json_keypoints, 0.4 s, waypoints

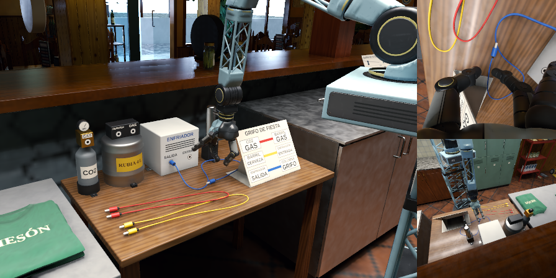R 636 -108 118, 7 -3 -100, 99 -9 7, 21, tips 0 -23 176, 30 125 157, 0 21 178, -30 124 158. Base. Camera -38 1040 716, 51 -78 -36, -83 -55 3
{"arm": {"points": [627.7, -104.0, 238.0, 615.8, -106.0, 116.9, 656.2, -109.4, 119.8], "thumb": [0.0, -23.1, 176.0], "index": [30.3, 124.7, 157.0], "middle": [0.0, 20.9, 178.0], "ring": [-30.3, 124.0, 157.7]}, "base": [0.0, 0.0, 0.000]}

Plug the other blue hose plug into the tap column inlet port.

{"arm": {"points": [664.5, -118.0, 185.4, 640.8, -111.3, 66.1, 680.2, -122.6, 64.7], "thumb": [0.0, -22.6, 175.6], "index": [30.3, 124.7, 157.1], "middle": [0.0, 20.7, 177.8], "ring": [-30.3, 125.1, 157.5]}}
